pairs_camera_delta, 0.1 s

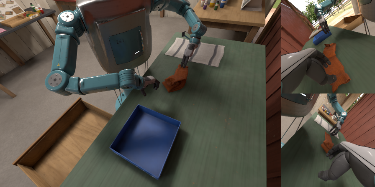R 52 -16 725, 18 57 80, 78 -58 24, 56, tips 15 11 124, 21 82 126, 4 82 126. L 295 -204 883, -6 66 75, 40 -67 62, 37, tips 15 -21 124, 21 -73 125, 4 -73 125. Base. Camera 1437, -10 -63 -77

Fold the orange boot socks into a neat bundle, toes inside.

R: position x=+0 y=+0 z=+0 grip=-1 thumb thumb_x=+0 thumb_y=+0 thumb_z=+0 index index_x=+0 index_y=+0 index_z=+0 middle middle_x=+0 middle_y=+0 middle_z=+0 | L: position x=+1 y=+12 z=+14 rotation rx=-0.1 ry=+1.0 rz=-2.1 grip=+1 thumb thumb_x=+0 thumb_y=+0 thumb_z=+0 index index_x=+0 index_y=+0 index_z=+0 middle middle_x=+0 middle_y=+0 middle_z=+0 | base forward=+0 left=+0 turn_left=+0.0
